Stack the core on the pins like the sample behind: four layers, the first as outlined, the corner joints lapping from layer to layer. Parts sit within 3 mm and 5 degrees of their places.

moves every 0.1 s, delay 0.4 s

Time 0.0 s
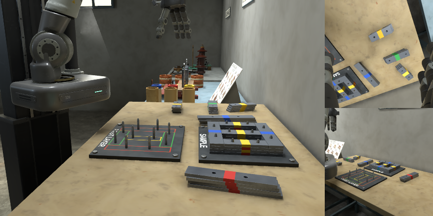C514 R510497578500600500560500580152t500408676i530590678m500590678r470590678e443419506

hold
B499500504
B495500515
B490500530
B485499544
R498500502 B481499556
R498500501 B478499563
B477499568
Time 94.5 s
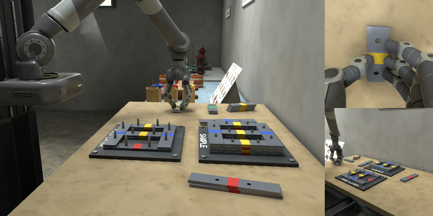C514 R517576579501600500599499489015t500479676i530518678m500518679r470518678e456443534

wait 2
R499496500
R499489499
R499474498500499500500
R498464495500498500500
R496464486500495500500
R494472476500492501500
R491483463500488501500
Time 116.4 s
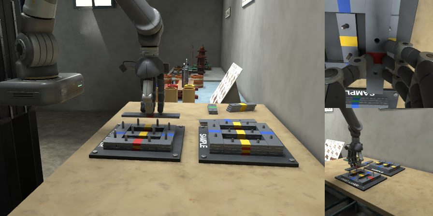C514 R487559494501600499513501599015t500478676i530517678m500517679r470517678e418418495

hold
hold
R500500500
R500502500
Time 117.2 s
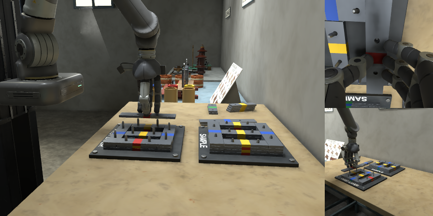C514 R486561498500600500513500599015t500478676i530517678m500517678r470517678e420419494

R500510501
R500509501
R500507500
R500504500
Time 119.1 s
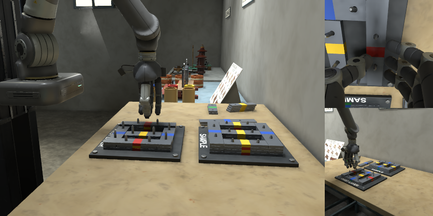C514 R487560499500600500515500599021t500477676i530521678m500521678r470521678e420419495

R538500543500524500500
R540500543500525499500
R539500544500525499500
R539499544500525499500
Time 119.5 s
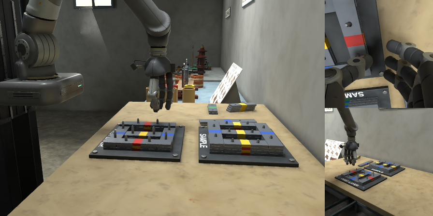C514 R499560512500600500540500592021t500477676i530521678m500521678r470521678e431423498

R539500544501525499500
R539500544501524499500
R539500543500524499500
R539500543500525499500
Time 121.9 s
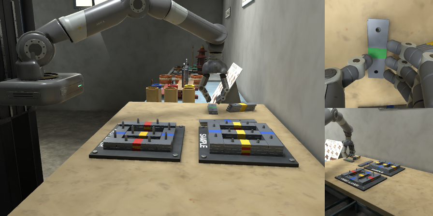C514 R558570576500600500599500486021t500477676i530521678m500521678r470521678e473469538

hold
hold
Rt500505500i500495500m500496500r500495500
hold
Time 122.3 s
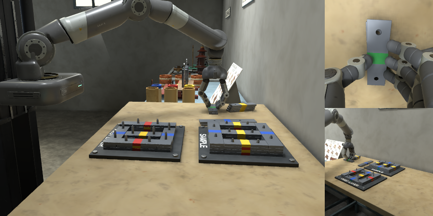C514 R558574576500600500599500486021t500477676i530521678m500521678r470521678e473471538

Rt500505500m500496500r500494500
Rt500502500i500500499m500495500r500494499
Rt500501500i500501500m500501500r500493500
Rt500505498i500497499m500498499r500497499
Rt500513495i500493498m500494497r500493497
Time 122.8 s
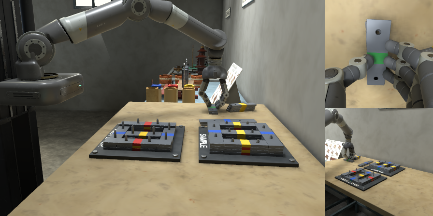C514 R558574576500600500599500486015t500479677i530518678m500518679r470518679e473471538

Rt500520491i500489496m500490496r500489495
Rt500523490i500488496m500488496r500487495
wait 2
R499496500
R499489499
R499474498
R498464496
R494466488
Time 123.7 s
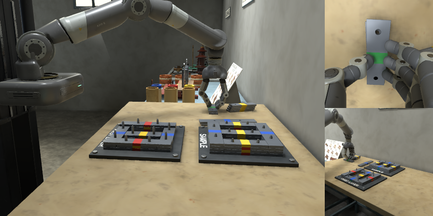C514 R558574576500600500599500486015t500479676i530518678m500518678r470518679e473471538

R489476478e490472482
R483487465
R478495455
R475498450
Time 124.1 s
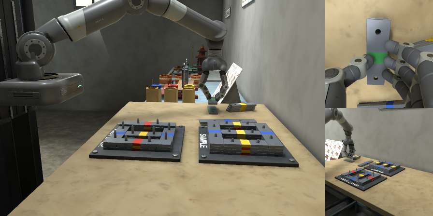C514 R557562574500600500599500486015t500479676i530518678m500518678r470518679e470463536

R473498448
R473498446
R473498445
R473498446499499501500
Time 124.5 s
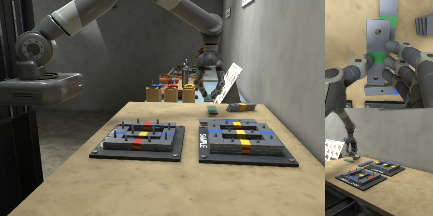C514 R548559555500600500599500486015t500479676i530518678m500518678r470518679e463448524

R473499446
R473499446
R473499445
R473498446500500500500
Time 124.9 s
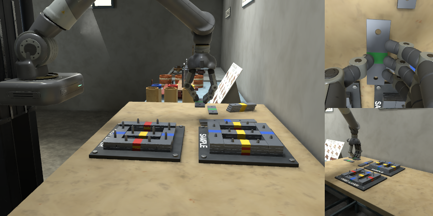C514 R535559531500600500599500487015t500479676i530518678m500518678r470518679e453437513

R473498447
R473499446
R473499446
R474499449
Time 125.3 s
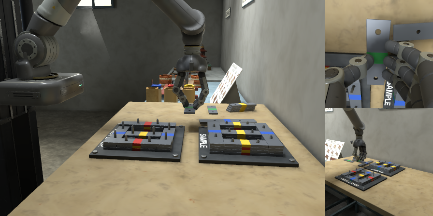C514 R523559507501600500599499488015t500479676i530518678m500518678r470518679e444429503

R476499454
R482499463
R487499473
R493502485
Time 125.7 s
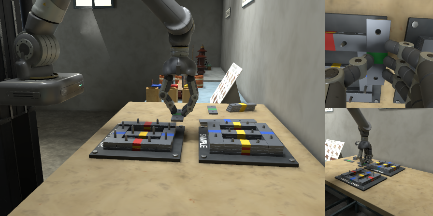C514 R510559484501600500599499488015t500479676i530518678m500518678r470518679e435425495

R496505494
hold
hold
hold
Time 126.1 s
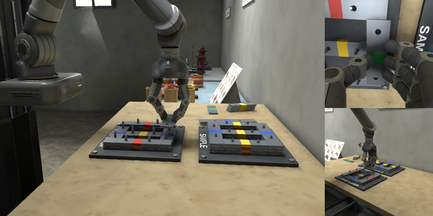C514 R504559472501600500599499488015t500479676i530518678m500518678r470518679e432424491

R500501500500499500500
R500503500
R500505500
R500506500
R501508500
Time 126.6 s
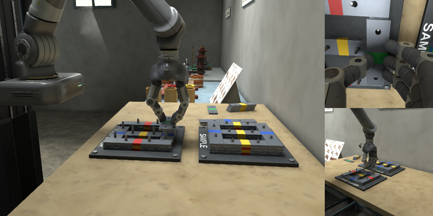C514 R504560471500600500599500488015t500479676i530518678m500518678r470518679e433425491

R501510500
R501512500
R501512500
R501508499
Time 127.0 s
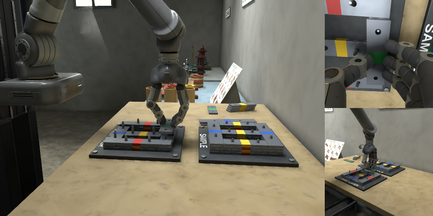C514 R504563471500600500599500488015t500479676i530518678m500518678r470518679e435426490

R500504500
hold
hold
R501502500t500521491i500490496m500490496r500489495
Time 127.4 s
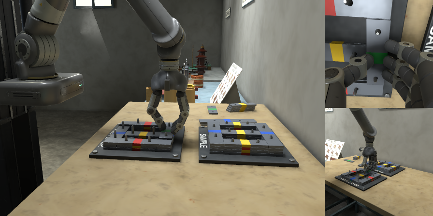C514 R504569471500600500599500488015t500479677i530518678m500518678r470517679e438428489

Rt500512495i500495498m500495498r500495497
R500501500t500502498i500501499m500501499r500501499
R500499500t500498500i500503500m500504500r500504500
R500494500t500498499i500504500r500504500
R501487500
R501481502i500501500m500501500r500501500
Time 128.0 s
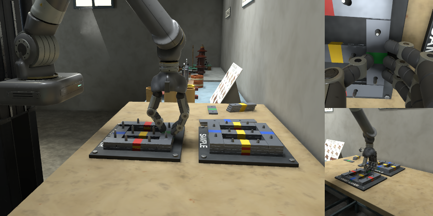C514 R504569471500600500599500488015t500479676i530518678m500517678r470517678e438428489

R503478506
R507485516
R513494527
R520499539e511504509
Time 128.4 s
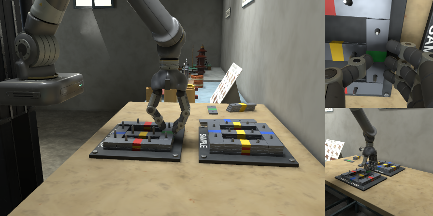C514 R504565471500600500599500488020t500477676i530521678m500521678r470521678e435426490

R524500548
R526500553
R527500556
R528500556
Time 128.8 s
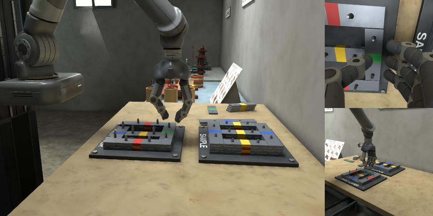C514 R509560480500600500599500488021t500477675i530521678m500521678r470521678e436426494

R528500555500501500500
R527500556
R527500556
R527500556
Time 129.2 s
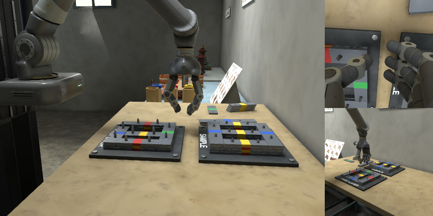C514 R521560504500600500599500488021t500477675i530521678m500521678r470521678e445430503

R528500556
R528500555
R527500555
R527500555
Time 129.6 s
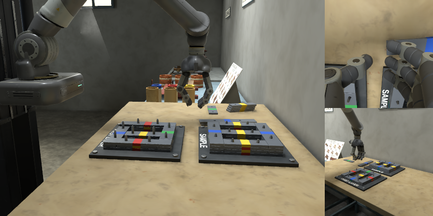C514 R534560529499600500599501487021t500477675i530521678m500521678r470521678e454437513

R527500555
R524502548
R520505540
R514512527
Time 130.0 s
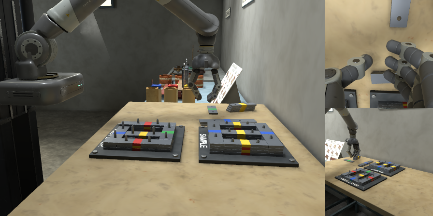C514 R546560553499600499599501487021t500477675i530521678m500521678r470521678e464450526

R508519516501501499500
R504519507
R502513502
R500507500
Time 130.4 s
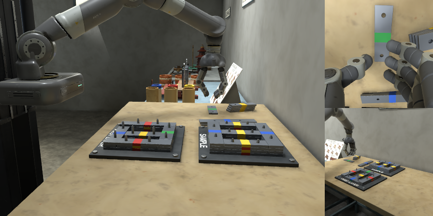C514 R557561573499600499599501487021t500477675i530521678m500521678r470521678e471464537

hold
hold
R500499499
hold
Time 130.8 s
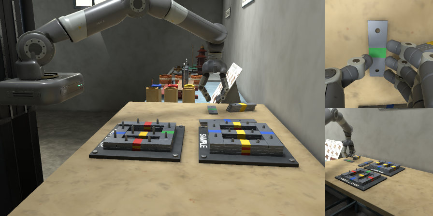C514 R558569576500600500599500487021t500477675i530521678m500521678r470521678e472469538

hold
R500502498500498500500
R499506497500497500500
R499513497500498500500
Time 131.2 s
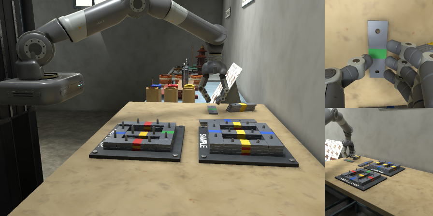C514 R558569576500600500599500487021t500477675i530521678m500521678r470521678e472468538

R500517498
R500516499500499500500
R500510500
R500504500
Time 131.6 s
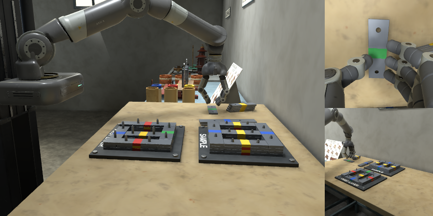C514 R558572575500600500599500489021t500477675i530521678m500521678r470521678e473469537

hold
Rt500500501
hold
Rt500503501i500496500m500496500r500496500
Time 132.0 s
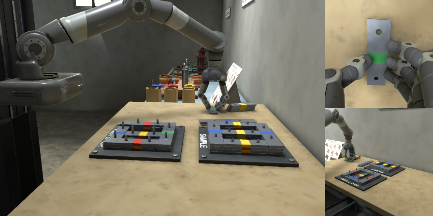C514 R558576575500600500600500490021t500477675i530521678m500521678r470521678e474471538

Rt500504500i500495500m500495500r500495500
Rt500505500r500495500
Rt500505500i500501500m500501500r500494500
Rt500501500m500501500r500494500
Rt500504498i500497499m500497499r500497499
Rt500512495i500492498m500493498r500493497
Rt500520491i500488496m500489496r500490495
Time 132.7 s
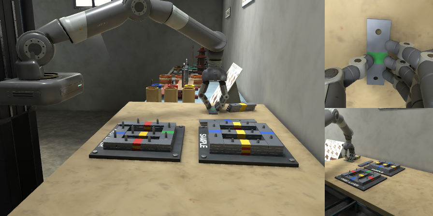C514 R558576575500600500600500490016t500479677i530519678m500518678r470518679e474471538

Rt500523490i500488496m500488496r500488495
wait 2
R500496500
R499487499
R499472498500501500500
R496461496500504500500
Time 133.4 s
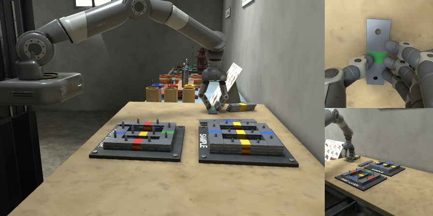C514 R558576575500600500600500490015t500479676i530518678m500518678r470517679e474471538

R490463490500509500500
R484473483500515500500
R476484474500523500500
R470493468500529500500e479464483
